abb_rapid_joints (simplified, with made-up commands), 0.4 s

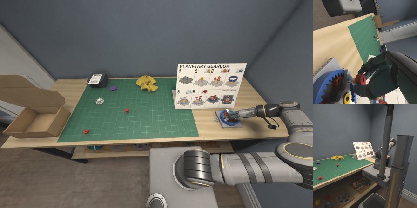R joints -78 -55 -121 79 2 90 -145, 322 -308 77, 42 15 -90, 1 99 16, 20, tips 13 23 104, 20 55 105, 6 56 105. Torso joints 451. Base. Camera 14 154 616, 61 -2 -79, -4 -100 0
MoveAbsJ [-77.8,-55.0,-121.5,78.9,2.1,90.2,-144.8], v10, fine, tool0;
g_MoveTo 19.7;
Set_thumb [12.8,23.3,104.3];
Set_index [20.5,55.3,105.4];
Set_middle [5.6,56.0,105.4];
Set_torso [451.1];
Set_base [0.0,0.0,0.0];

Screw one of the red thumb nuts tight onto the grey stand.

MoveAbsJ [-78.2,-55.1,-121.7,78.5,1.6,90.3,-145.0], v10, fine, tool0;
g_MoveTo 5.0;
Set_thumb [13.0,30.9,102.3];
Set_index [19.9,51.9,104.5];
Set_middle [5.5,52.3,104.4];
